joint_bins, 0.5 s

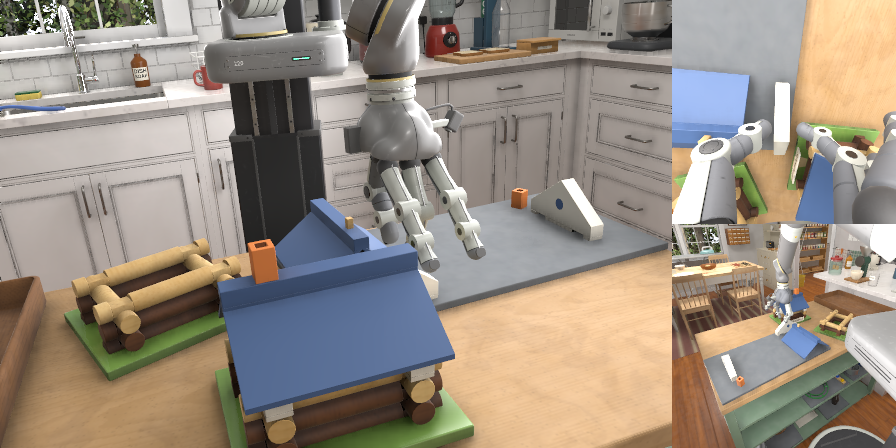R joints -41 56 -30 87 24 51 -39, 649 223 116, 5 2 -100, 93 37 5, 34, tips 0 -29 176, 30 124 157, 0 28 178, -30 125 157. Torso joints 867. Base. Camera 1346 147 410, -93 -1 -36, 2 100 -7

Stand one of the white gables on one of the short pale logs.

130 143 132 124 140 117 126 56 128 128 128 128 128 128 128 128 128 128 128 128 128 128 128 128
